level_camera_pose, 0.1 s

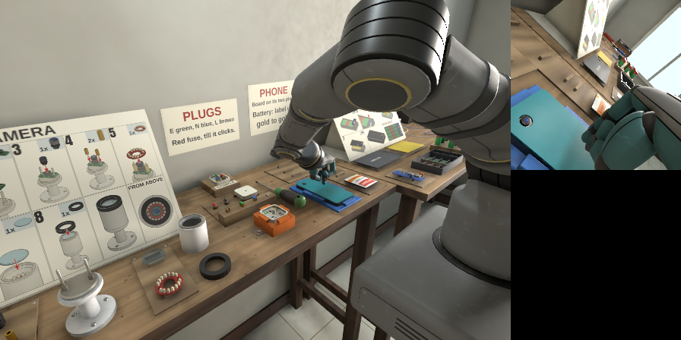R 173 315 639, 16 96 21, 78 -25 57, 0, tips 18 37 68, 15 41 105, 5 36 63. Base. Camera 357, -2 39 92, 100 5 0
R543579410516596521578475557000t500500500i500500500m500500500 B500500500

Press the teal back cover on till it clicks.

R544581410
